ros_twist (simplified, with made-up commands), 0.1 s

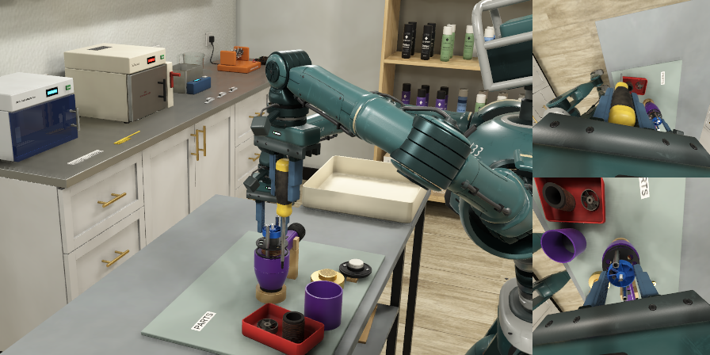R 535 -5 1003, 0 -1 -100, 100 -8 0, 44. L 428 298 1215, 0 1 -100, 88 -47 0, 29. Base. Camera 149 1352 1622, 27 -90 -33, -96 -29 2

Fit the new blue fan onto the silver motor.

right_twist: {linear: {x: 0.000, y: 0.000, z: 0.010}, angular: {x: 0.00, y: 0.00, z: 0.00}}
right_gripper: {position: 0.057}
left_twist: {linear: {x: 0.000, y: 0.000, z: 0.000}, angular: {x: 0.00, y: 0.00, z: 0.00}}
left_gripper: {position: 0.001}
cmd_vel: {linear: {x: 0.000, y: 0.000}, angular: {z: 0.00}}
